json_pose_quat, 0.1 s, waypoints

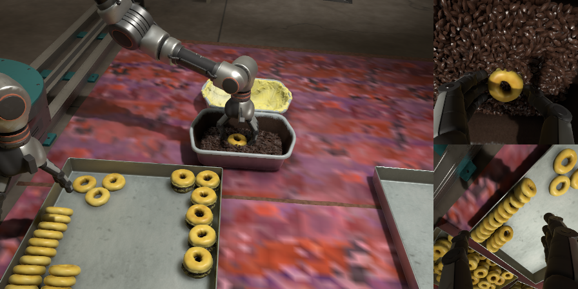R 409 -22 175, 0 0 -100, 0 100 0, 126, tips 0 -75 145, 23 74 147, 0 74 147, -23 74 147. L 430 632 27, 1 0 -100, -78 -63 -1, 64, tips 0 41 145, 23 -40 147, 0 -40 147, -23 -40 147. Base. Camera 1105 -251 787, -53 62 -58, 73 68 5
{"right": {"position": [0.409, -0.022, 0.175], "rotation": [0.000, 0.000, 1.000, 0.000], "gripper": 0.126, "thumb": [0.000, -0.075, 0.145], "index": [0.023, 0.074, 0.147], "middle": [0.000, 0.074, 0.147], "ring": [-0.023, 0.074, 0.147]}, "left": {"position": [0.430, 0.632, 0.027], "rotation": [0.003, -0.903, 0.429, -0.002], "gripper": 0.064, "thumb": [0.000, 0.041, 0.145], "index": [0.023, -0.040, 0.147], "middle": [0.000, -0.040, 0.147], "ring": [-0.023, -0.040, 0.147]}, "base": [0.000, 0.000, 0.000]}

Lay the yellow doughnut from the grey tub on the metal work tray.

{"left": {"position": [0.430, 0.633, 0.017], "rotation": [-0.001, -0.903, 0.429, 0.001], "thumb": [0.000, 0.042, 0.145]}}
